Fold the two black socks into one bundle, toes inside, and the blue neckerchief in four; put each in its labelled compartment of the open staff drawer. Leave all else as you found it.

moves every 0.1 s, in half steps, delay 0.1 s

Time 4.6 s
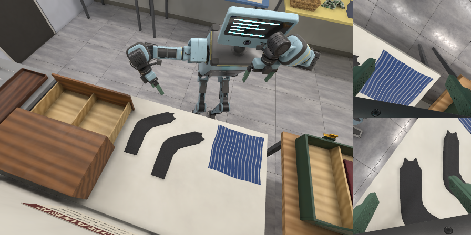C559 R484689405545587480543459419110e459684481 L610661402501600501600499503110e676642423

R556510449516522481500e511540432
R563500448517520484500e516526426
R570494447517518488500e521518424
R579488447517516493500e527508422
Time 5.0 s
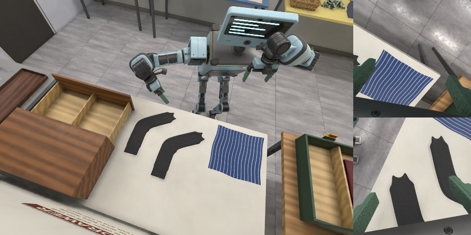C559 R495691395553582482523465409110e461693466 L610661402501600501600499503110e676641423

R585486448518516495500e532498420
R590488448518514500500e537486418
R593494449517512506500e541476420
R591506453516508512500e544474426
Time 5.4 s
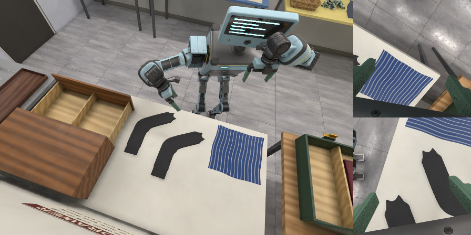C559 R513688383554583486511477403110e468692448 L610661402501600501600499503110e676641423

R581520457516506517500e544472437
R567532461514504518500e540472448
R556542467512502521500e540480455
R547546472510500520500e536484462
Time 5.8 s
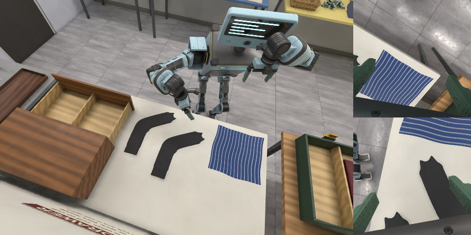C559 R531692374543590495508490401110e477686434 L611661402501600501600499503110e676642423

R539550474509500522500e533482467
R529548476507498521500e532482471
R523542480506498520500e530480474
R519542483506500520500e529484476
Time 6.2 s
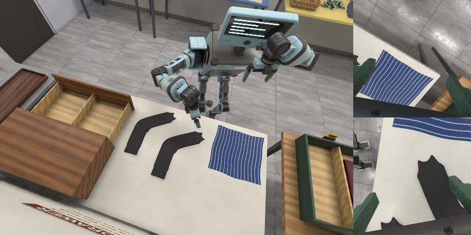C559 R539702368528596501509499400110e485682426 L610661402501600501600499503110e676642423

R514536485504500520500e524484483
R511534487502500519500e524486483
R508526488500500518500e519486487
R505522489501500516500e520490485
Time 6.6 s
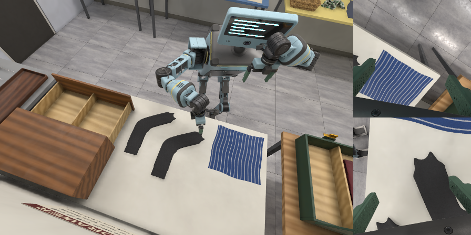C559 R543711365514599505509503400110e491679422 L610661402501600501600499503110e676642423

R503520490502500514500e520488490
R502516492501500512500e515490492
R500512496500500509500e508492497
R499508497499500506500
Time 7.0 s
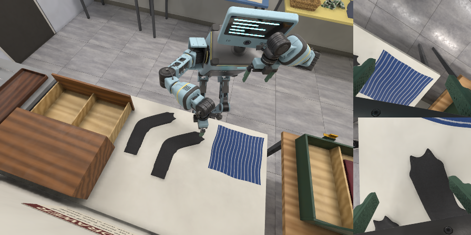C559 R543715363503600506508505400110e495676419 L610661402501600501600499503110e676641423

R499506497500500504500
hold
hold
hold
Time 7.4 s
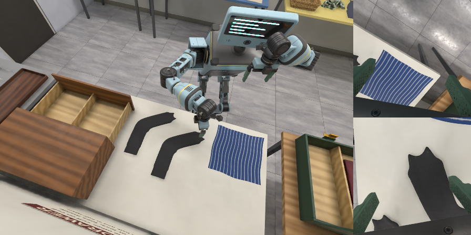C559 R543716362499600506508506400110e496676419 L610661402501600501600499503110e676641423

hold
B503497497
B509492493
B517487488
B523481483
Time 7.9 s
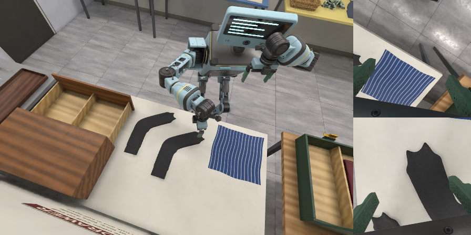C559 R540716361499600505507505400110e494676418 L607661400500600500600500501110e674641421

B528476478
B533472475
B537468472
B541465469
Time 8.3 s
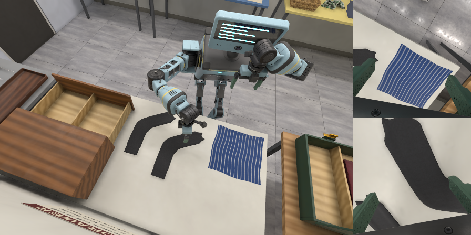C559 R519716353500600505500505400110e479676413 L589661387501600500600499495110e658641405

B543463467
B544462466
B544462466
B543463467
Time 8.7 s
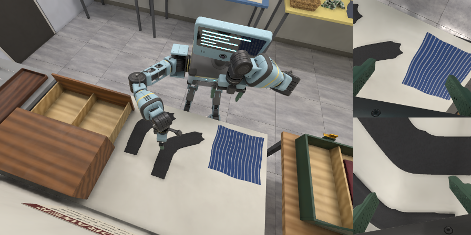C559 R487716343501600505490506401110e455676407 L561661370501600500599499485110e632641382

B540465468
B538467470
B535470473
B530475477
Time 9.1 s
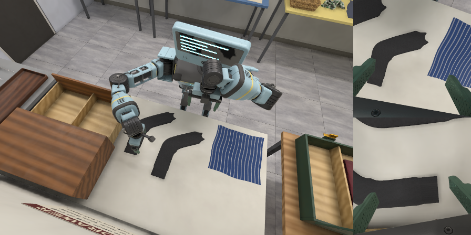C559 R457716337501600505481505402110e430676404 L533661358501600500597499475110e604641361

B525480481
B519484486
B512489491
B505495496
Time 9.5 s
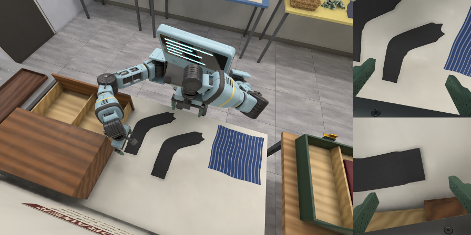C559 R440716335502600505476506403110e415676403 L516661351501600500596499470110e586641350

hold
hold
hold
hold
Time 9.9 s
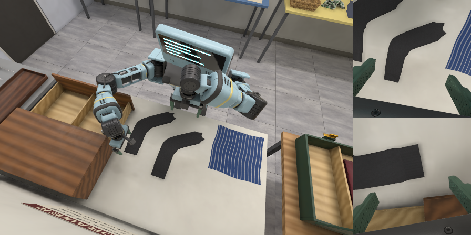C559 R439716335501600505475505403110e413676404 L516661351501600500595499470110e584641349

hold
hold
R500522496500500500478 L482516523512482499485
R499546488500500500460 L460536545522462500466
